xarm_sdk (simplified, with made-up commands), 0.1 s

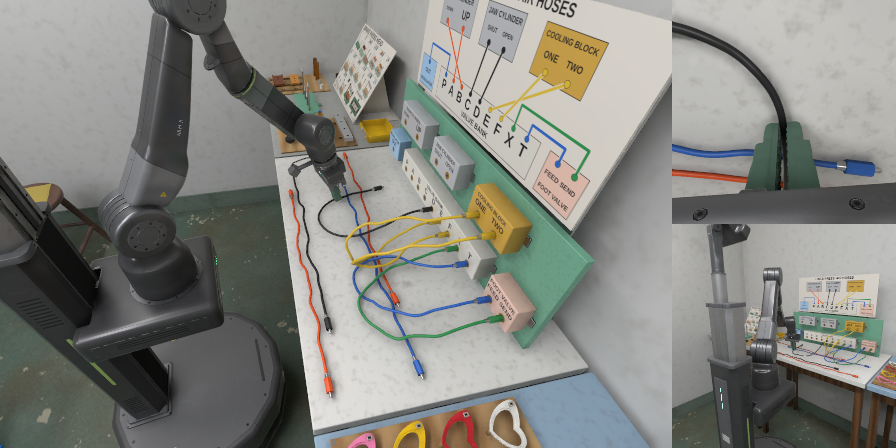R 540 116 821, 25 3 -97, -12 99 0, 5. Base. Camera 278 -635 1439, 24 70 -68, 94 -33 0
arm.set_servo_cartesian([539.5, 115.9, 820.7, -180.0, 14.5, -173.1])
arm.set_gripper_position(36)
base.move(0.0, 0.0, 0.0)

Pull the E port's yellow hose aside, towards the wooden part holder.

arm.set_servo_cartesian([539.3, 115.6, 820.7, -180.0, 14.4, -173.1])
arm.set_gripper_position(0)
